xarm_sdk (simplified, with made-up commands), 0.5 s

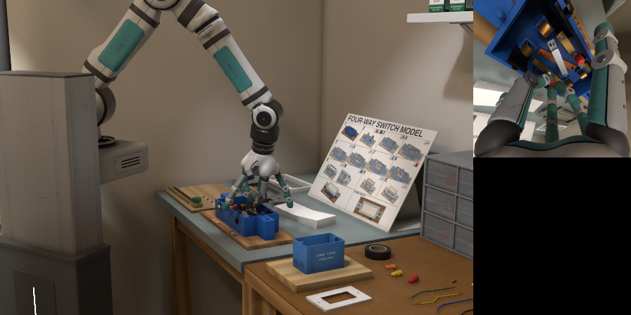R 309 -359 67, 12 21 -97, 65 73 23, 9, tips 0 -12 147, 94 -30 143, 8 10 147, -8 10 147, -90 -29 145. Base. Camera -1103 -1153 521, 84 51 -20, 52 -86 -1
arm.set_servo_cartesian([308.8, -359.1, 66.5, 166.4, -2.7, 139.0])
arm.set_gripper_position(50)
arm.move_thumb(0.0, -12.5, 147.2)
arm.move_index(94.4, -30.3, 143.3)
arm.move_middle(7.7, 10.2, 147.0)
arm.move_ring(-7.8, 10.2, 147.3)
arm.move_little(-90.0, -29.4, 144.9)
base.move(0.0, 0.0, 0.0)

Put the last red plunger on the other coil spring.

arm.set_servo_cartesian([308.9, -359.1, 79.3, 166.4, -2.7, 139.0])
arm.set_gripper_position(98)
arm.move_thumb(0.0, -17.1, 146.8)
arm.move_index(94.3, -30.2, 143.3)
arm.move_middle(10.1, 14.0, 146.8)
arm.move_ring(-10.2, 13.9, 147.2)
arm.move_little(-90.2, -29.5, 144.9)
base.move(-0.1, -0.1, 0.0)
